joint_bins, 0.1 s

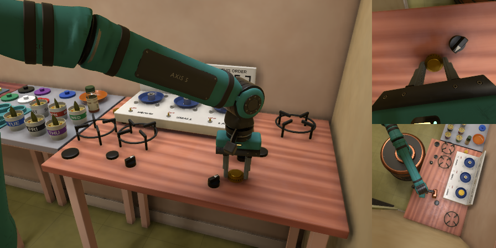R joints 25 6 112 0 62 -55, 616 -262 18, 0 0 -100, -50 87 0, 43. Camera 45 -569 522, 67 56 -48, 63 -77 -2

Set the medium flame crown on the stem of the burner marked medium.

124 127 126 128 131 137 77
